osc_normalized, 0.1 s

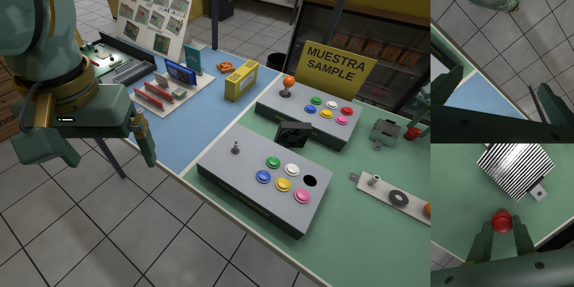R 566 -568 40, 0 1 -100, 94 34 1, 28. L 350 160 202, 0 0 -100, 0 100 0, 110. Base. Camera 164 0 464, 63 0 -77, 0 -100 0

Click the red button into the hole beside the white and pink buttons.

[0.000, 0.000, 0.000, 0.000, 0.000, 0.000, 0.77, 0.000, 0.000, 0.000, 0.000, 0.000, 0.000, -1.00, 0.000, 0.000, 0.000]
